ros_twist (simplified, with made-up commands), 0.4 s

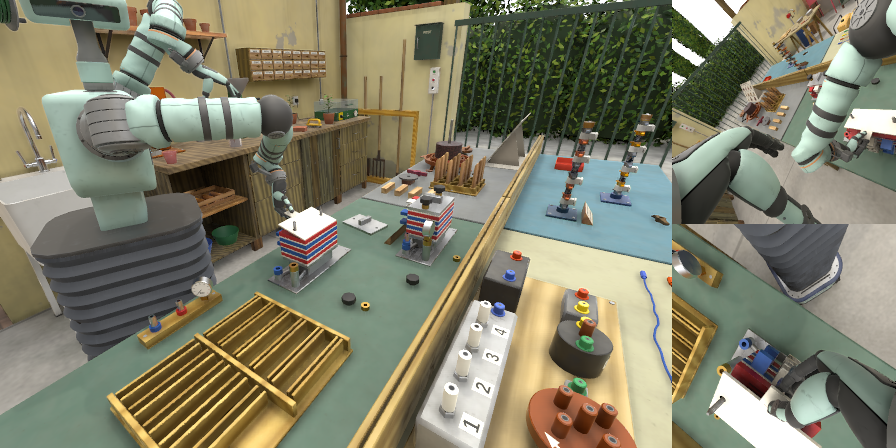R 402 -188 160, 16 -95 -26, -13 24 -96, 2, tips 13 32 104, 18 47 105, 3 47 105. L 283 -47 452, -1 1 -100, -100 -3 1, 81, tips 13 10 103, 18 -89 104, 3 -90 105. Base. Camera 106 -1010 537, 43 79 -44, 87 -49 -3

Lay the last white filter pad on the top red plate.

right_twist: {linear: {x: -0.019, y: 0.041, z: -0.018}, angular: {x: 0.00, y: 0.00, z: 0.00}}
right_gripper: {position: 0.016}
right_thumb: {thumb_x: 0.001, thumb_y: -0.027, thumb_z: 0.002}
right_index: {index_x: 0.000, index_y: 0.023, index_z: 0.001}
right_middle: {middle_x: 0.000, middle_y: 0.025, middle_z: 0.002}
left_twist: {linear: {x: 0.000, y: 0.000, z: 0.000}, angular: {x: 0.00, y: 0.00, z: 0.00}}
left_gripper: {position: 0.081}
left_thumb: {thumb_x: 0.000, thumb_y: 0.000, thumb_z: 0.000}
left_index: {index_x: 0.000, index_y: 0.000, index_z: 0.000}
left_middle: {middle_x: 0.000, middle_y: 0.000, middle_z: 0.000}
cmd_vel: {linear: {x: 0.000, y: 0.000}, angular: {z: 0.000}}
